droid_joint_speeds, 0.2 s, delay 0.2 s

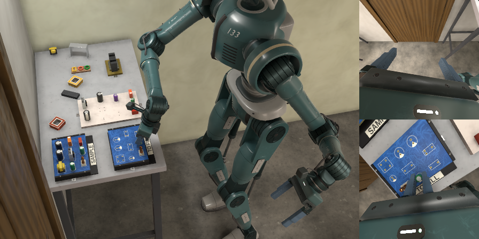R joints 57 4 -86 83 -142 94 110, 451 16 865, 30 -19 -93, -53 -85 0, 16. L joints -35 16 84 117 -96 90 -66, 172 558 1016, 75 -2 -66, -24 -94 -24, 110. Torso joints 479. Base. Camera 760 1230 2300, -25 -64 -73, -93 36 0

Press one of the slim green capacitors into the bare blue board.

[0.01, 0.01, 0.01, 0.00, 0.02, 0.00, -0.02, 0.72, 0.00, 0.00, 0.00, 0.00, 0.00, 0.00, 0.00, 0.00, 0.002, 0.000, 0.000, 0.00]
